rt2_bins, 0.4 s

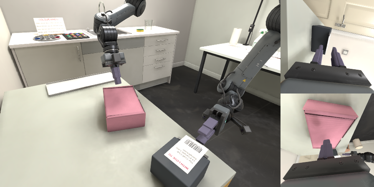R 398 -71 132, 7 50 -87, -100 4 -5, 0. L 304 317 81, 98 14 -14, 13 2 99, 30. Base. Camera 681 485 441, -51 -69 -51, -82 58 4

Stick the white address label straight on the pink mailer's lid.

0 128 128 128 128 128 128 253 141 130 127 128 128 128 174 128 128 128
